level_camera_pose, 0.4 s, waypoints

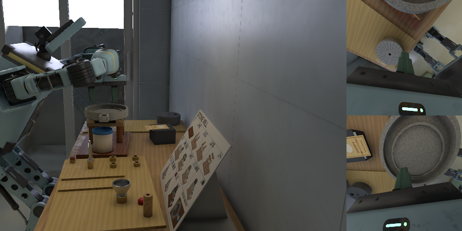R -283 346 1672, 0 100 -2, -92 -1 -39, 0. L -426 376 1798, 1 100 1, -88 1 -47, 0. Base. Camera 1358, 1 24 97, 100 -3 0
R429587668500600498408499461000 L393594700501600501412501453000 B500500500

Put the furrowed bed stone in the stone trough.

R420587680500600499440499420000 L391602716500600500445501417000
